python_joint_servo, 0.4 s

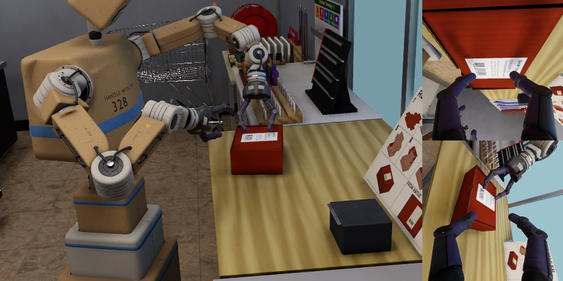R joints 51 37 -49 130 -47 -28 110, 405 -12 171, 45 81 -37, 57 6 82, 59, tips 0 -38 146, 0 38 147. L joints 112 32 -115 88 -46 29 -18, 475 147 108, 5 -50 -86, 100 10 0, 63, tips 0 40 146, 0 -39 147. Torso joints 424. Base. Camera 734 -1489 669, -23 91 -34, 97 22 -7
right.servo_j([0.893, 0.640, -0.852, 2.265, -0.815, -0.497, 1.926])
right.gripper.move(0.059)
right.move_thumb(0.000, -0.038, 0.146)
right.move_index(0.000, 0.038, 0.147)
left.servo_j([1.950, 0.565, -2.013, 1.537, -0.799, 0.509, -0.322])
left.gripper.move(0.063)
left.move_thumb(0.000, 0.040, 0.146)
left.move_index(0.000, -0.039, 0.147)
torso.move(0.424)
base.move(0.000, 0.000, 0.000)

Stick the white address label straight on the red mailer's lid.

right.gripper.move(0.060)
right.move_thumb(0.000, -0.039, 0.146)
left.servo_j([1.914, 0.564, -2.030, 1.503, -0.781, 0.505, -0.359])
left.gripper.move(0.064)
left.move_index(0.000, -0.040, 0.147)
